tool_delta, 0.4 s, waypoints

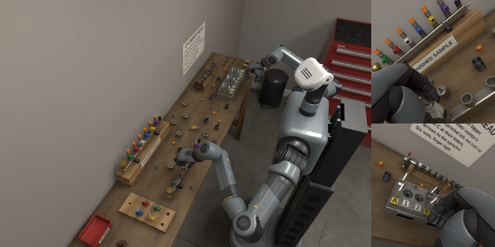R 411 1034 1433, -1 100 -1, -71 0 70, 36, tips 17 21 123, 26 73 125, 6 73 124, -13 40 66. L -6 1110 829, -9 99 4, 91 10 -39, 25, tips 17 -26 124, 25 -67 125, 6 -68 125, -14 -43 56. Base. Camera 1194, 0 71 71, 100 0 0

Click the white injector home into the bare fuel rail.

R500500500t500499500i500499500m500501500r500500500 L501502512500500500485t502479494i499510497m500510497r500500500 B500500500
